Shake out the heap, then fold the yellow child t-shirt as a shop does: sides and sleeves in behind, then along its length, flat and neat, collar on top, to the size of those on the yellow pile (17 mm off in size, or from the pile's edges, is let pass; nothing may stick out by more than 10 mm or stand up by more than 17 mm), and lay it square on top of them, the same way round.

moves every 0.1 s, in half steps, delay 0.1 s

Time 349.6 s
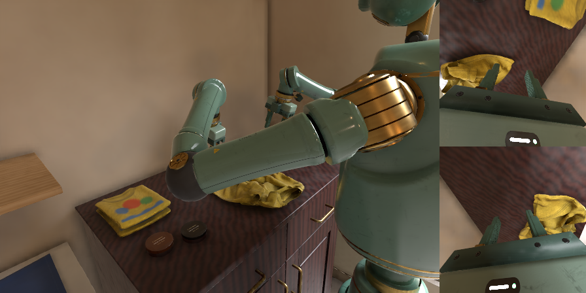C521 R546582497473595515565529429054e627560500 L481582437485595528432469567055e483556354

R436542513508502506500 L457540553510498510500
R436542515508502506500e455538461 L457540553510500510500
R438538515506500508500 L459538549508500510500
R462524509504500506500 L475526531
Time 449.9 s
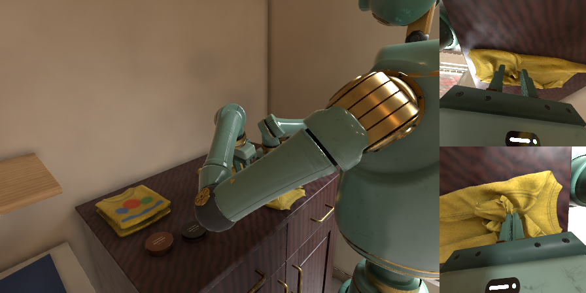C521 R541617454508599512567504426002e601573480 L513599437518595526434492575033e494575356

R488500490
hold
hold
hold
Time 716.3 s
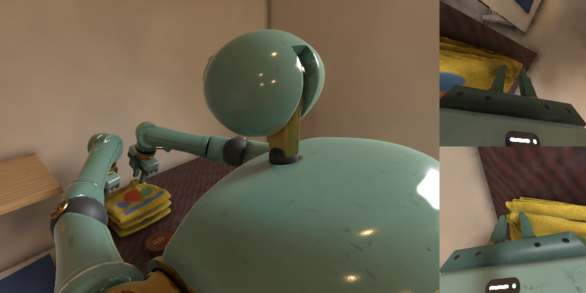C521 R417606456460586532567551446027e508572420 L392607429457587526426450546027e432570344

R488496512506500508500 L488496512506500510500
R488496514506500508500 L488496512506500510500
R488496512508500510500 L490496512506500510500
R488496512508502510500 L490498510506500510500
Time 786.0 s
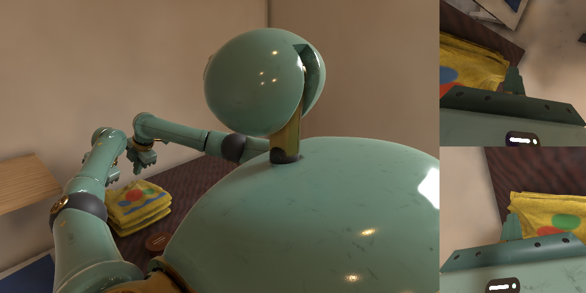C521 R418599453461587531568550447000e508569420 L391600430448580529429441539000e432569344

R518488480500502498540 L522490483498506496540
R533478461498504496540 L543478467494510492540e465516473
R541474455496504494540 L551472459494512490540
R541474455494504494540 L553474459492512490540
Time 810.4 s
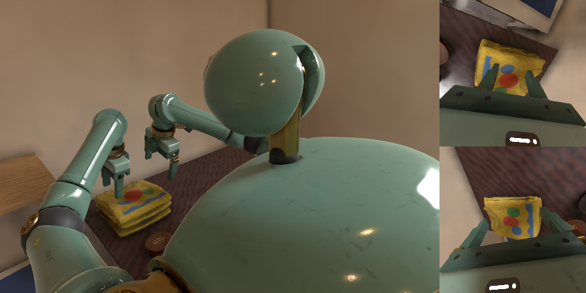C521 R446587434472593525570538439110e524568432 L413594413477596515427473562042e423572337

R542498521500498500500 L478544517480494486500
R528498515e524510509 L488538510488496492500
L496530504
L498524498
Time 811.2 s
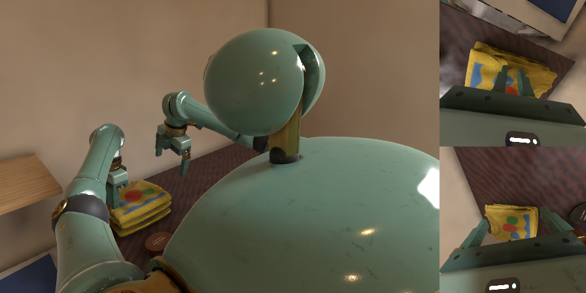C521 R453586438472593524571537440110e531570436 L410608416484599503423486562022e432570345

L500510498
L500506500
L500506500
L502506500
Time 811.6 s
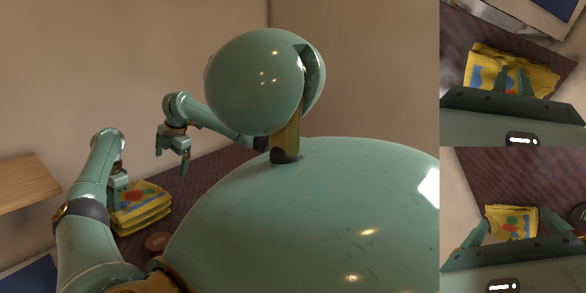C521 R453586438472593524571538440110e531570436 L410611416484599503422486562022e432572344

hold
L500492498
L500480498
L500470500
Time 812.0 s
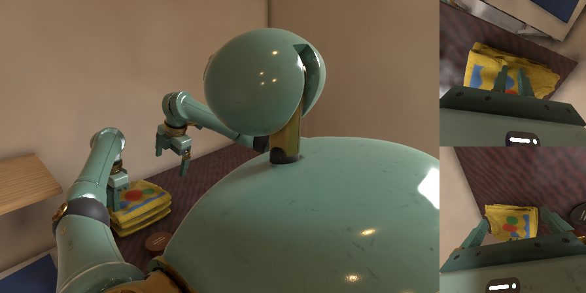C521 R453586438472593524571537440110e531570436 L410610416484599503422486562022e432572344

L502466500
L502466498
L498468500
L484478510506496506500
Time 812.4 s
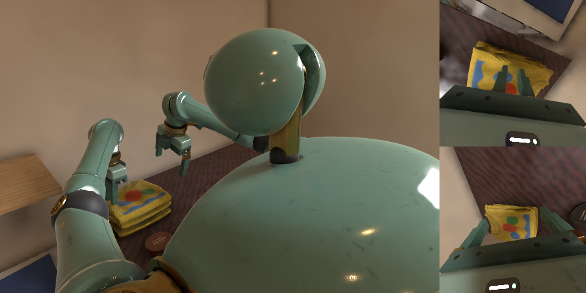C521 R453586438472593524571538440110e531570436 L410603416484599503423486562022e432568345

L473488523514490512500
L465494527518488516500
L463496529518488516500
L463496529518488516500
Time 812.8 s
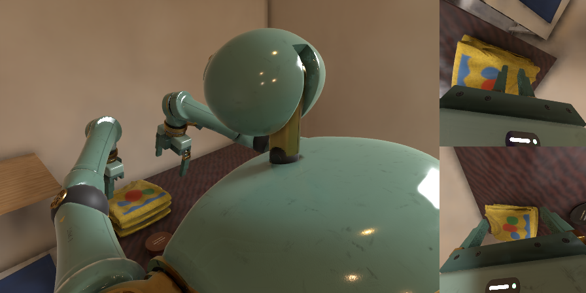C521 R453586438472593524571538440110e531570436 L404601420476596511420474555022e433566345

L467496527518488516500
L478506517
L490518506506498504500
L498524500
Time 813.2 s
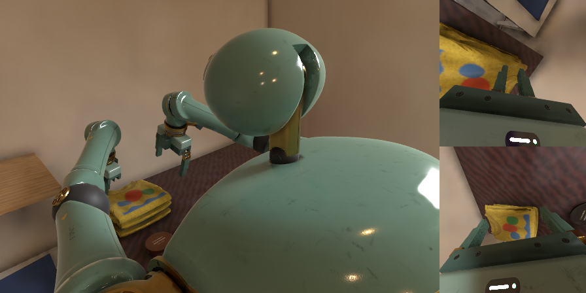C521 R453586438472593524571538440110e531570436 L398602424468593518420463546022e433565346

L500524498
L502524500
L502524500
L502518500
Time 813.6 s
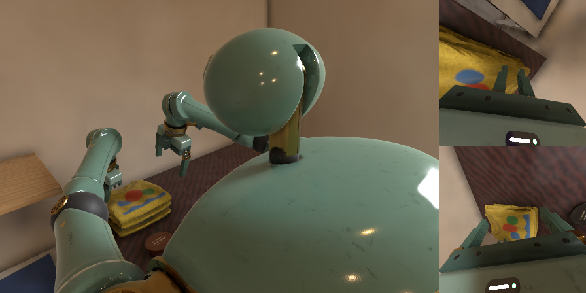C521 R453586438472593524571538440110e531570436 L398607425467593519420462546022e432569345

L500508498
L500504498
L500506498
L502506500
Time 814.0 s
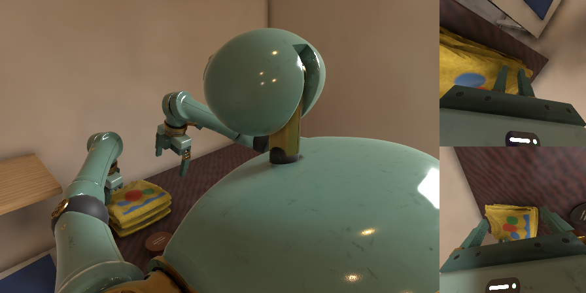C521 R453586438472593524571538440110e531570436 L398609425467593519420462546022e432570344

hold
L500492498
L500478498
L500468500
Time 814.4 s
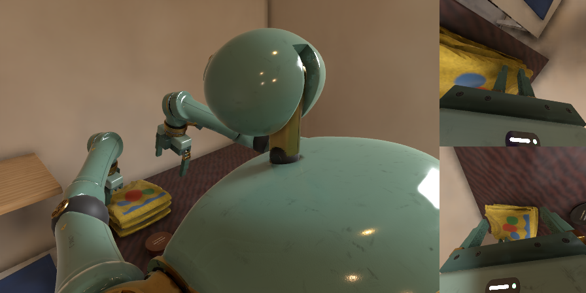C521 R453586438472593524571537440110e531570436 L398609424467593519420462546022e432570344

L502466500
L502466500
L502468500
L500478500
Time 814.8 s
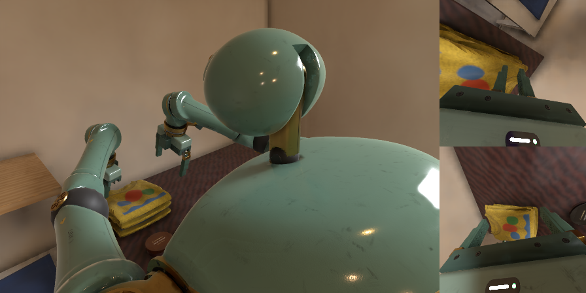C521 R453586438472593524571538440110e531570436 L398603425467593519420462546022e432567345

L500492498
hold
hold
L493498522506508510500
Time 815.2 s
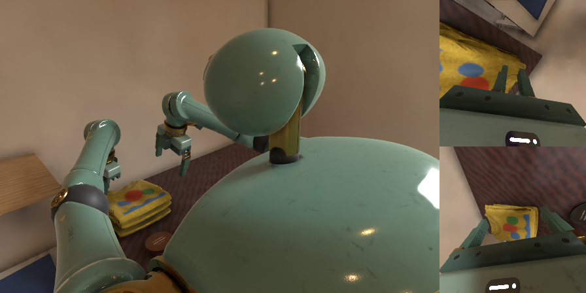C521 R453586438472593524571537440110e531570436 L398600425467593519420462546022e433565345

L483496546512514520500
L479494560517518524500
L481494558517518524500
L487504536510514516500
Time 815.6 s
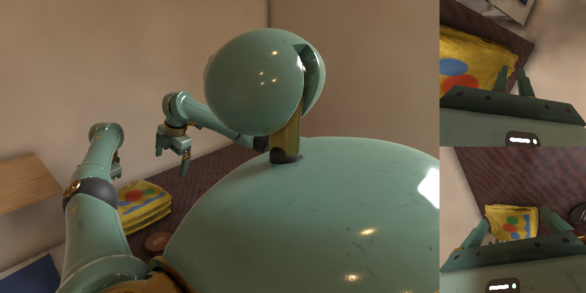C521 R453586438472593524571538440110e531570436 L394600434459586530430449550022e437563348

L494514514
L498522502
L500524500
L500524500
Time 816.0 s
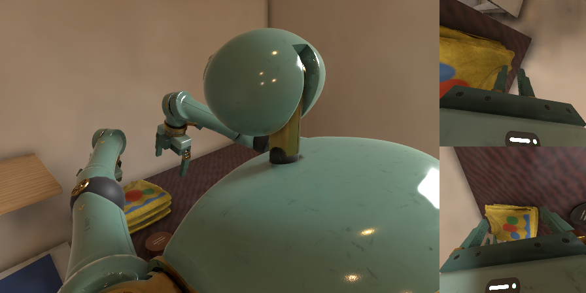C521 R453586438472593524571538440110e531570436 L393604437456583534435444551022e439564349

L502522500
L502516500
L500510498
L500506498
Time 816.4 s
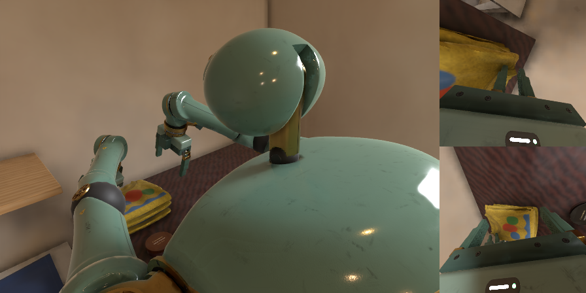C521 R453586438472593524571538440110e531570436 L393608437456583534435444551022e439567349

L502504500
L502504500
hold
L500492498
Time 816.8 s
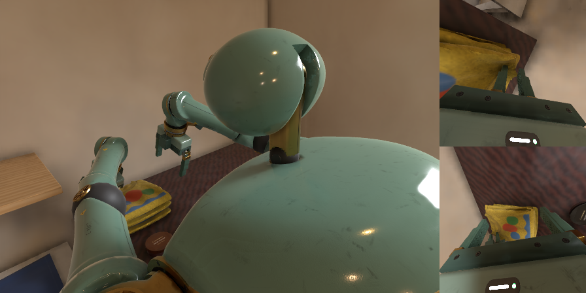C521 R453586438472593524571538440110e531570436 L393609437456583534435444551022e439567349

L500478500
L500468500
L502466498
L502466498
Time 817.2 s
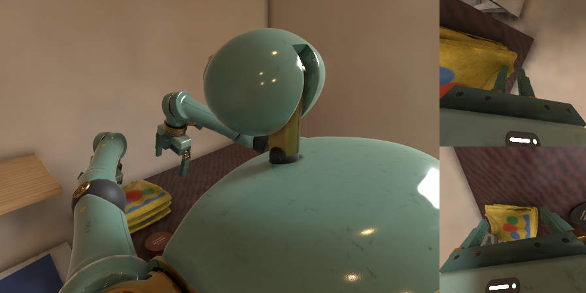C521 R453586438472593524571537440110e531570436 L393605437456583534435444551022e440565349

L504468500
L520480502498508498500
L538492503496514496500
L546500503494518494500
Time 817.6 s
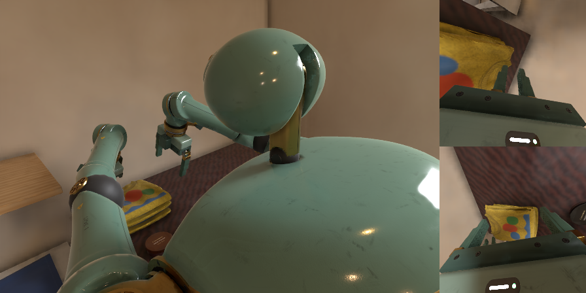C521 R453586438472593524571538440110e531570436 L395600437457583535436445553022e439563349

L548500503494520492500
L548500503494520492500e494502498
L544502503494518492500
L530510501
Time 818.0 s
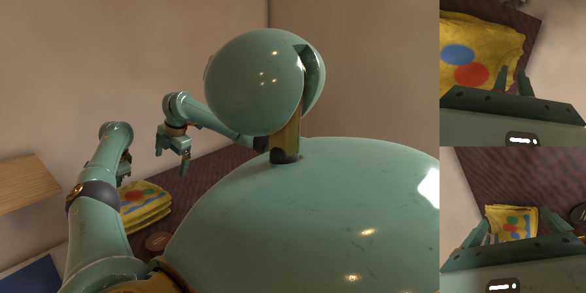C521 R453586438472593524571537440110e531570436 L406600438467587536442451565022e437565348

L512518500498504498500
L502524498
L500524500
L500524500
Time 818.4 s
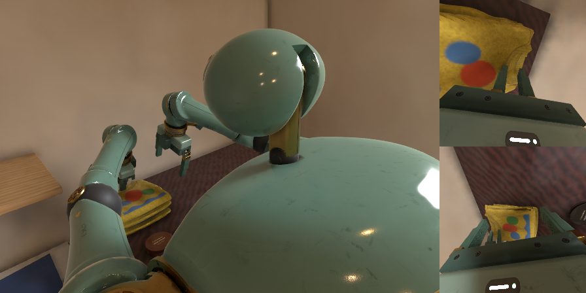C521 R453586438472593524571538440110e531570436 L408604439470588536443453567022e438567348

L502522500
L500516498
L500510498
L500506498
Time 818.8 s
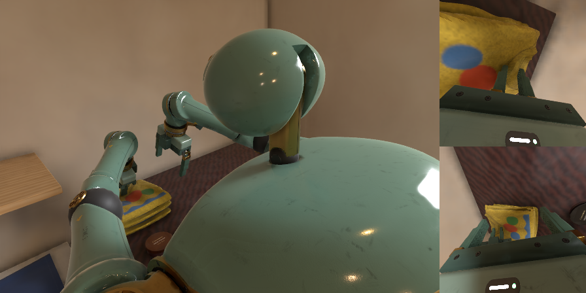C521 R453586438472593524571538440110e531570436 L408608439469588536443453567022e438569348

L502504498
L500504498
L500504500
L500492500
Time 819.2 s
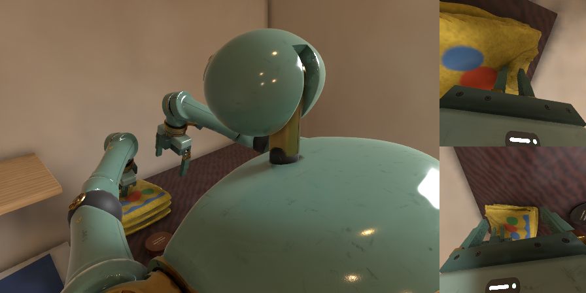C521 R453586438472593524571538440110e531570436 L408609439469588536443453567022e437570348

L500476500
L500468498
L502466498
L502466500
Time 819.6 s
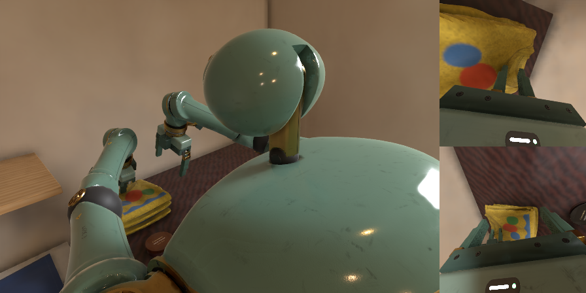C521 R453586438472593524571537440110e531570436 L408605439469588536443453567022e438568348

L502468500
L500480498
L500492498
hold
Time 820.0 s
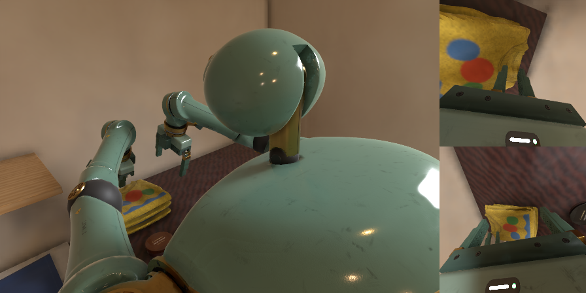C521 R453586438472593524571538440110e531570436 L408600439470588536443453567022e438565349

hold
L503486478498498500540
L507474456498494498540
L507470444498494498540
L507470444498494498540e453514465
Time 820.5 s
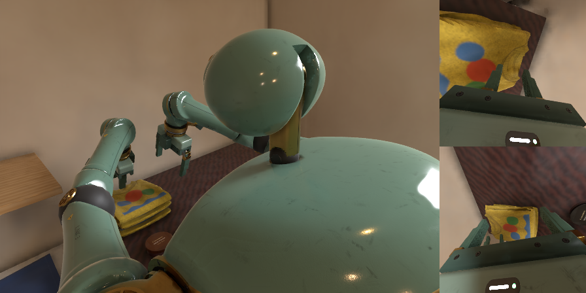C521 R453586438471593524571538440110e531570436 L409597435469589535442453567057e433568346

L509470446496494496540
R498500498 L509470446496492496515
R482498488 L515476450496492496500
R465498477500502500500 L519484456496494498500
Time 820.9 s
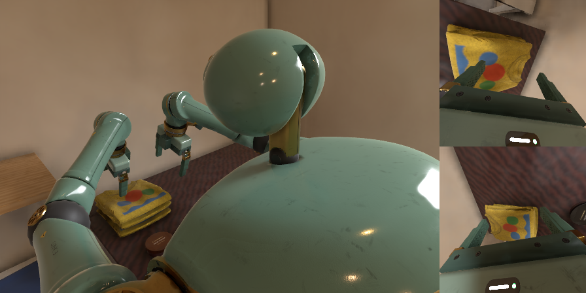C521 R452586438471593524571538440110e531570436 L410591424469589532438455565110e425570339

R457498473 L521488458496494498500
R457500473500504500500 L523488457496494496500
R457500473 L523488457496494496500
R459498473 L521490461496494496500
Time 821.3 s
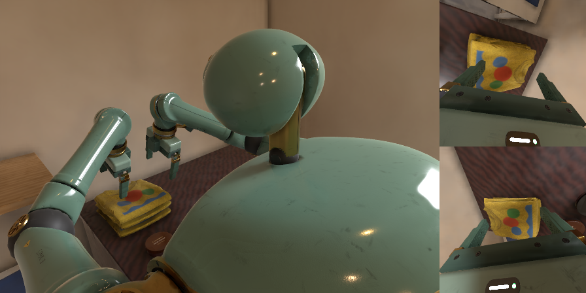C521 R444586434472593525570537439110e523568432 L415588415469590529435457562110e420571334

R474498483500502500500 L515492476498496498500
L508496490
hold
hold
